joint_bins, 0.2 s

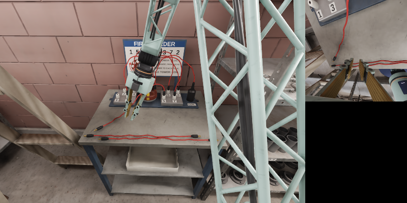R joints -7 25 117 31 47 18, 625 202 110, -12 36 -92, -56 -79 -23, 25. Torso joints 28. Base. Head -12 37. Camera 65 192 612, 78 -17 -60, -21 -98 0

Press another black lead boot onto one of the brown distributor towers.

125 137 120 139 138 146 37 128 128 128 128 128 128
